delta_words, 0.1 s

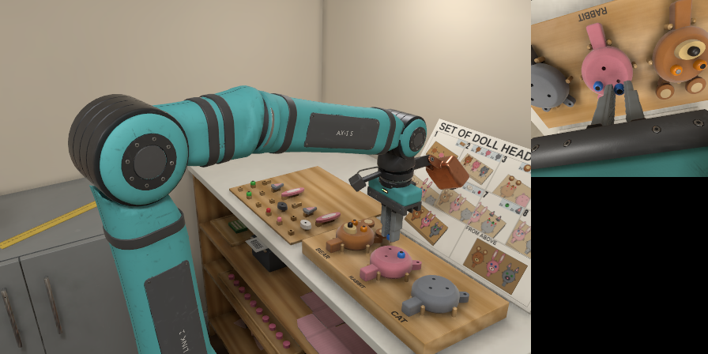R 247 549 903, 0 100 0, -47 0 88, 14. Base. Camera 666, -1 41 91, 100 3 0

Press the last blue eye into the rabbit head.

R right 1 down 2 near 2 tipaway 0 close 6 B500500500
